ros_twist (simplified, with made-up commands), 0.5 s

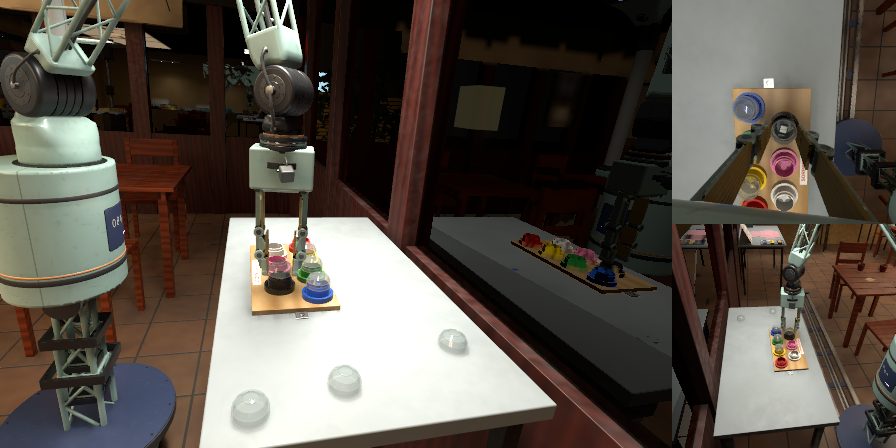R 554 -363 61, 0 0 -100, -99 15 0, 49. Base. Camera 482 -1079 385, 24 92 -31, 97 -23 7

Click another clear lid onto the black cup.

twist: {linear: {x: 0.000, y: 0.000, z: -0.016}, angular: {x: 0.00, y: 0.00, z: 0.00}}
gripper: {position: 0.039}
cmd_vel: {linear: {x: 0.000, y: 0.000}, angular: {z: 0.000}}
